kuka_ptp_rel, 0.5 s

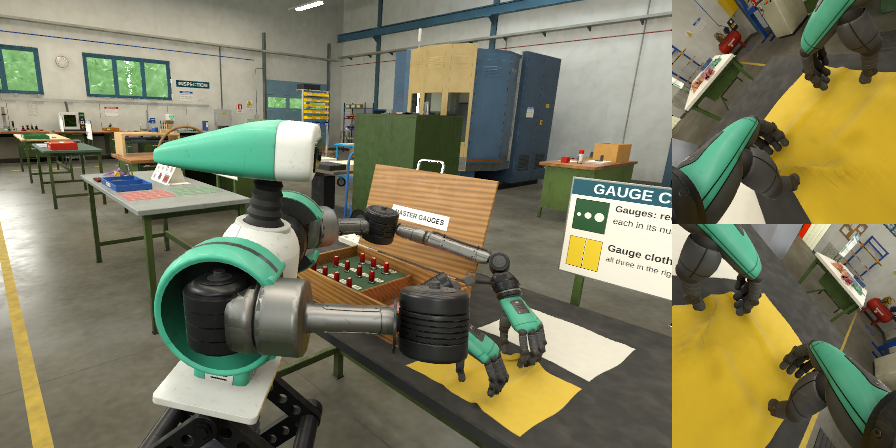R joints 100 3 -105 89 -123 89 -66, 496 84 27, 0 1 -100, 92 -39 0, 48, tips 15 15 125, 21 78 125, 4 78 125, -12 79 122, -28 81 109. L joints 93 46 -96 71 120 -54 -55, 607 201 26, 1 -1 -100, -39 92 -1, 44, tips 15 -17 124, 21 -76 125, 4 -76 125, -13 -77 121, -28 -79 109. Torso joints 228. Base. Camera 257 -743 573, -9 96 -25, 99 10 3

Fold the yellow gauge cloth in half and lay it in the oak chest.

R: PTP_REL {A1 0.58, A2 -0.98, A3 -1.08, A4 1.07, A5 -2.04, A6 1.19, A7 2.37}
R: GRIP(93.7)
R: SET_thumb({thumb_x -0.1, thumb_y -19.2, thumb_z 0.1})
R: SET_index({index_x 0.1, index_y 19.6, index_z 0.2})
R: SET_middle({middle_x -0.1, middle_y 19.8, middle_z 0.1})
R: SET_ring({ring_x 0.0, ring_y 19.9, ring_z 0.2})
R: SET_little({little_x -0.3, little_y 16.2, little_z -5.1})
L: PTP_REL {A1 -1.50, A2 -0.99, A3 2.02, A4 -1.22, A5 1.78, A6 1.21, A7 -1.70}
L: GRIP(93.4)
L: SET_thumb({thumb_x -0.1, thumb_y 22.5, thumb_z 0.2})
L: SET_index({index_x -0.2, index_y -22.3, index_z 0.2})
L: SET_middle({middle_x -0.1, middle_y -22.9, middle_z 0.0})
L: SET_ring({ring_x -0.1, ring_y -23.1, ring_z 0.4})
L: SET_little({little_x 0.2, little_y -19.2, little_z -4.7})
